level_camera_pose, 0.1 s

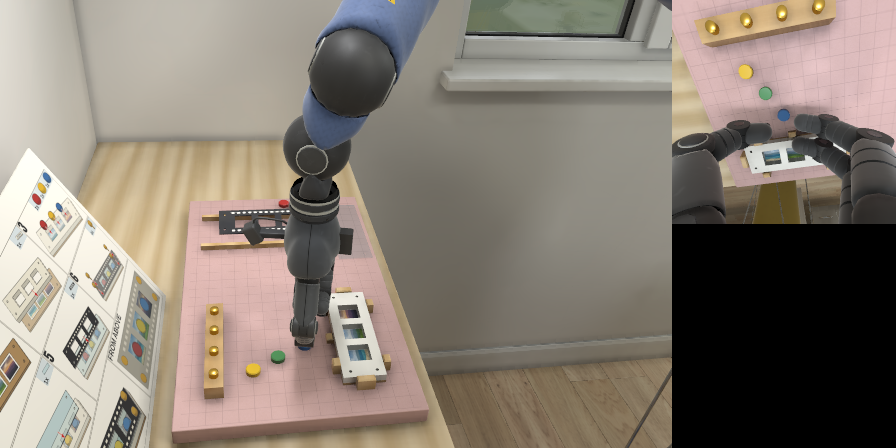R -2 569 625, 0 100 0, 7 0 100, 24, tips 0 -26 158, 15 21 160, -15 21 160. Camera 1502, 3 55 84, 100 -6 0
R499642406500600500507500600024t500500500i500500500m500500500

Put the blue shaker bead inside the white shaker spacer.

R499645406499600500503500600021t500502500i500499500m500499500
